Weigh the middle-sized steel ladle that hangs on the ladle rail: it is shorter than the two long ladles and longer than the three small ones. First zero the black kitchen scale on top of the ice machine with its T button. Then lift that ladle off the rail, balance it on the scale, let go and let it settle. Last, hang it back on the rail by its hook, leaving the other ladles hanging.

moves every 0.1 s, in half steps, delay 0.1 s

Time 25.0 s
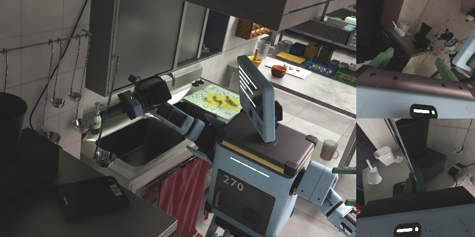C527 R460668563415537462459499591006e490687648 L650668510401507491490474596110e726738516

R465506610500534500500
R458508607500534498500
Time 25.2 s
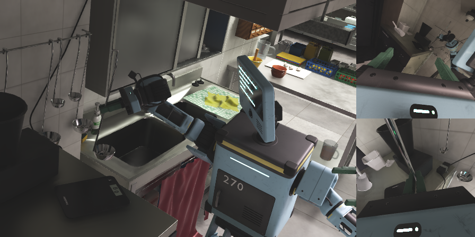C527 R456669578410536476474500596006e490689656 L650668510401507491490474596110e726738516

R454506604500534498500
R453506602500532500500
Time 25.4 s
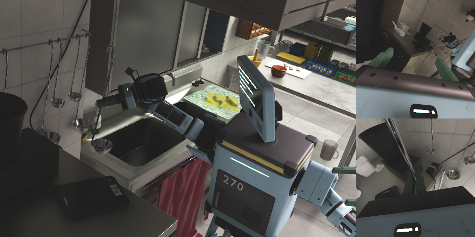C527 R451670590408537487486500599006e489692660 L650668510401507491490474596110e726738516

R453508602500532500500
R453508602500532500500
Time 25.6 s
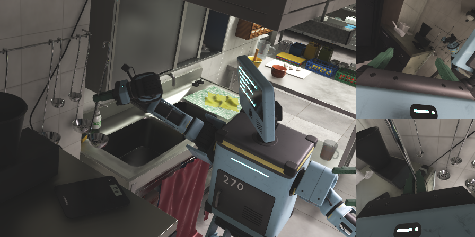C527 R447670598407537495495500600006e489693663 L650668510401507491490474596110e726738516

R451508602502532500500e504520536
R451508600502532500500e506516535
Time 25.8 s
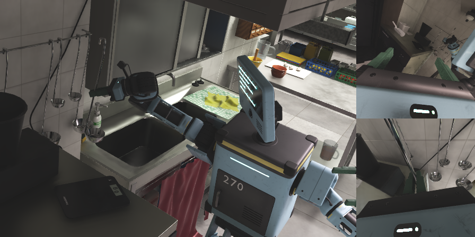C527 R440672612408537509510499600006e489697669 L650668510401507491490474596110e726738516

R453510598500532500500
R450516596500532500500
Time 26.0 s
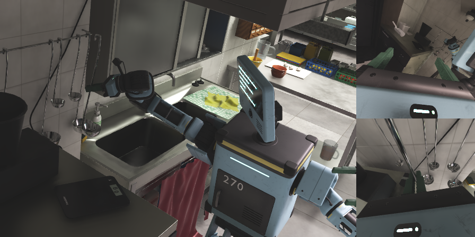C527 R434673623409537520522499598006e490700672 L650668510401507491490474596110e726738516

R448520595500530500500
R443526590500528500500
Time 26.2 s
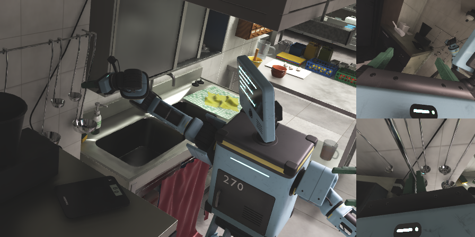C527 R428675633412537531533499594006e490703675 L650668510401507491490474596110e726738516

R442532582500528500500
R440534574500526500500
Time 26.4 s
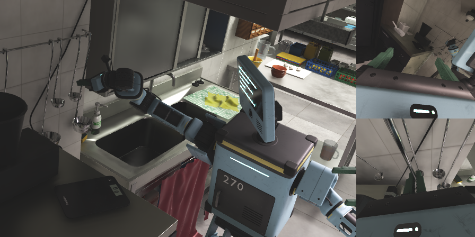C527 R422679643416537540543499590006e490706677 L650668510401507491490474596110e726738516

R439534568500522500500
R441526557500514500500
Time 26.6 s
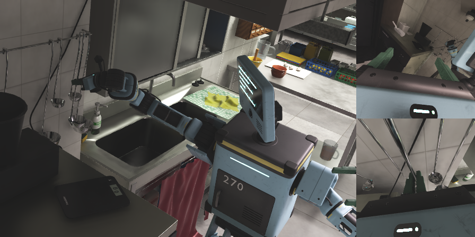C527 R415683650420538547551499586006e490707678 L650668510401507491490474596110e726738516

R447516546500508500500
R459508534
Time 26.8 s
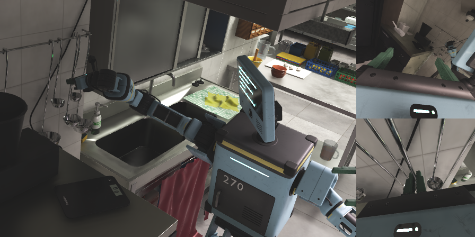C527 R408685656422538550554499584006e490708678 L650668510401507491490474596110e726738516

R471502519
R485500509
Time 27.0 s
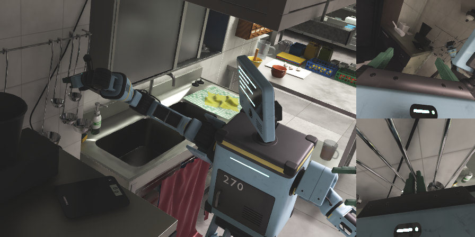C527 R405685658422538550554499584006e490708678 L650668510401507491490474596110e726738516

hold
hold
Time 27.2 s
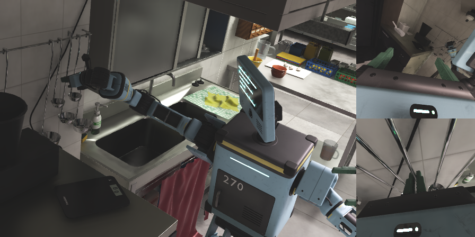C527 R404685659422538550554499584006e490709678 L650668510401507491490474596110e726738516

hold
hold
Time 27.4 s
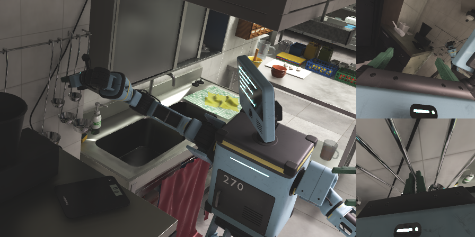C527 R404685659422538550554499584006e490709678 L650668510401507491490474596110e726738516

R496500501
R494502503
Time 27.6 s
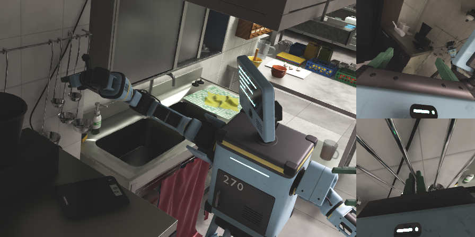C527 R404685659422538550554499584006e490708678 L650668510401507491490474596110e726738516

R492502503
R493502505
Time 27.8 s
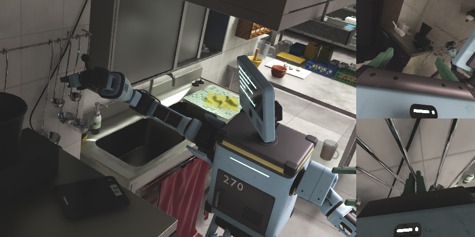C527 R403686659422538550554499584006e490709678 L650668510401507491490474596110e726738516

R495500505
R495502505
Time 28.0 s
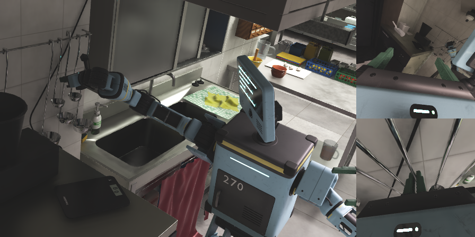C527 R403686660422538550554499584006e490709678 L650668510401507491490474596110e726738516

R495502505
R495502505
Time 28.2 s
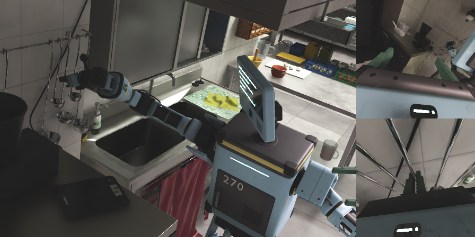C527 R402686660422538550554499584006e490709678 L650668510401507491490474596110e726738516

R496504503
R498510500
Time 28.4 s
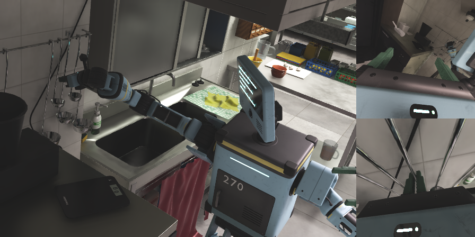C527 R401686661422537550554499584006e490709678 L650668510401507491490474596110e726738516

R500512500
R500512500
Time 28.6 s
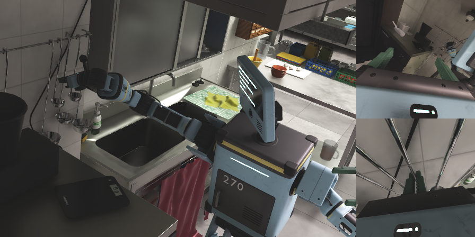C527 R401687661422537550554500584006e490709678 L650668510401507491490474596110e726738516

R500510500
R500510500
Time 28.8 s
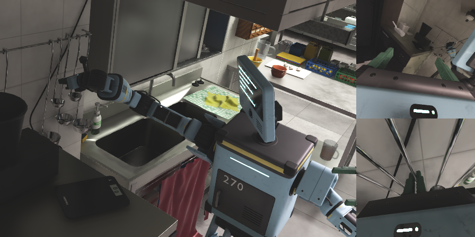C527 R401689660422537550554499584006e490710679 L650668510401507491490474596110e726738516

R502512500
R502512500
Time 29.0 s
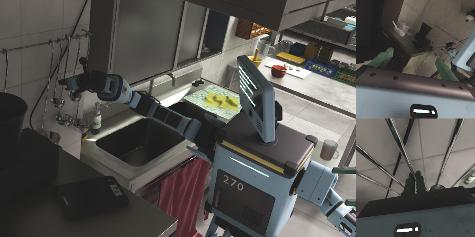C527 R401690660422537550554499584006e490711680 L650668510401507491490474596110e726738516

R500508500
R500506500
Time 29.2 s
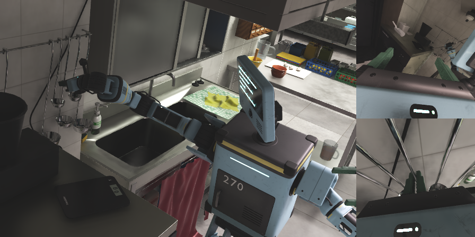C527 R402691660422537550554499584006e490711680 L650668510401507491490474596110e726738516

R500506500
R500506500
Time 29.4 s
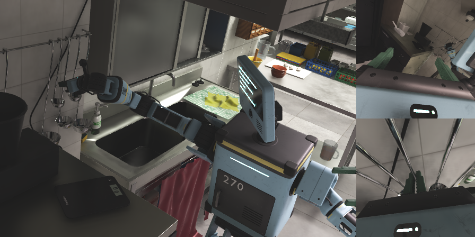C527 R402692660422537550554499584006e490712680 L650668510401507491490474596110e726738516

R500506500
R500500500
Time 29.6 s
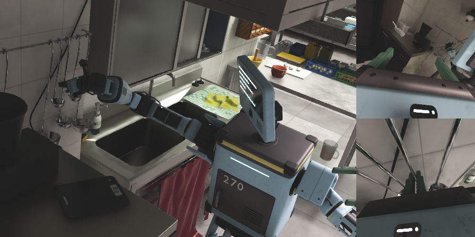C527 R402692660422538550554499584006e490712680 L650668510401507491490474596110e726738516

hold
hold
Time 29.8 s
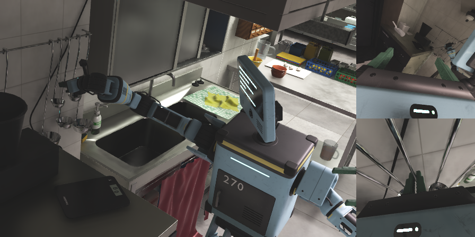C527 R402692660422538550554499584006e490712680 L650668510401507491490474596110e726738516

hold
hold
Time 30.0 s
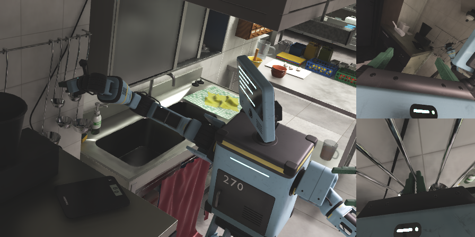C527 R402692660422537550554499584006e490712680 L650668510401507491490474596110e726738516

hold
R500500500500500500516
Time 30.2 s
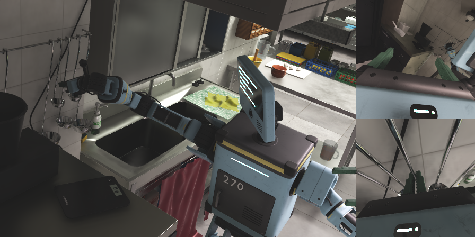C527 R402692660422538550554499584006e490712680 L650668510401507491490474596110e726738516

hold
R500500500
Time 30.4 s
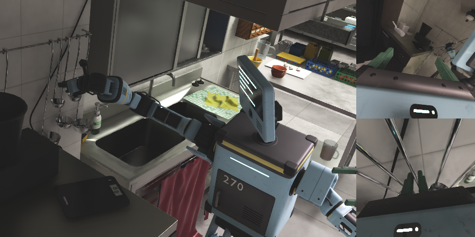C527 R402692660422538550554499584020e490712680 L650668510401507491490474596110e726738516

hold
R500500498500500500514
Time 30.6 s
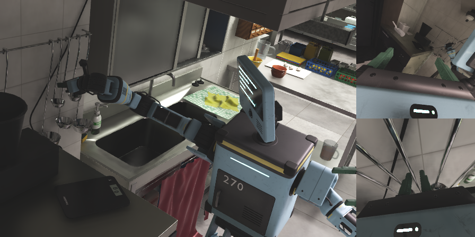C527 R402692660422538550554499584022e490712680 L650668510401507491490474596110e726738516

R502500498
R507500495
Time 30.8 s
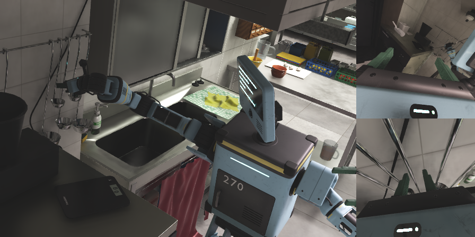C527 R402692660422538550554499584036e490712680 L650668510401507491490474596110e726738516

R520500488
R537500477500500500508
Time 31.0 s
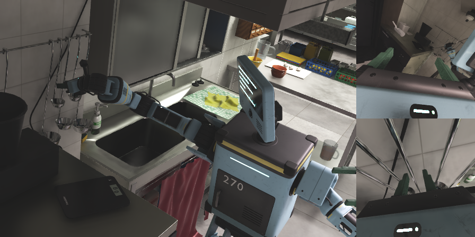C527 R404692659422538550554499584036e490712681 L650668510401507491490474596110e726738516

R556496461498496498500
R568492451497490494518
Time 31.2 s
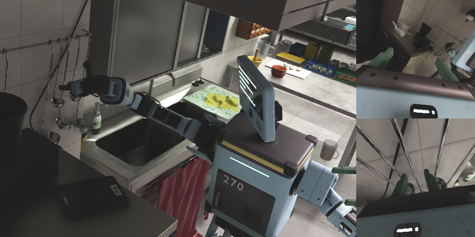C527 R410692655421538549552500585044e491712681 L650668510401507491490474596110e726738516

R570488451494484491500
R561488454494480487512
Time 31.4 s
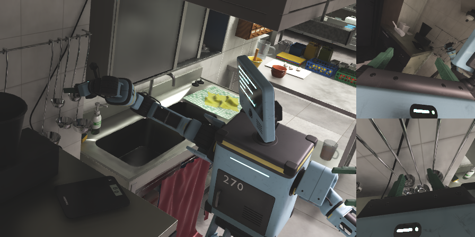C527 R416691651420540545549499587062e491712681 L650668510401507491490474596110e726738516

R543488466494482489500
R527492479495488493500
